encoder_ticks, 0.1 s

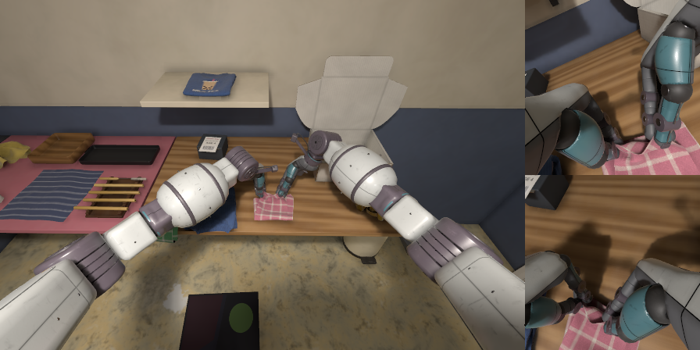R joints 67 23 -49 62 70 -78 41, 787 -73 834, -54 52 -66, 78 3 -62, 0, tips 21 49 154, 30 62 155, 5 61 155. L joints 64 22 -58 80 32 -65 53, 806 4 812, -11 -18 -98, -99 0 11, 0, tips 18 -50 153, 30 -60 154, 6 -61 153. Torso joints 523. Base. Head 0 43. Camera 165 0 1503, 73 0 -68, 0 -100 0
2807,2311,1494,2757,2849,1162,2519,0,21,49,154,30,62,155,5,61,155,2771,2297,1383,2957,2415,1305,2647,0,18,-50,153,30,-60,154,6,-61,153,523,0,0,2048,2047,2538

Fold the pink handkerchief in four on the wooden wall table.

2805,2311,1494,2757,2849,1163,2519,0,23,66,148,29,51,151,6,57,153,2772,2295,1398,2943,2460,1291,2637,0,23,-66,148,29,-51,151,6,-59,152,523,0,0,2048,2046,2538
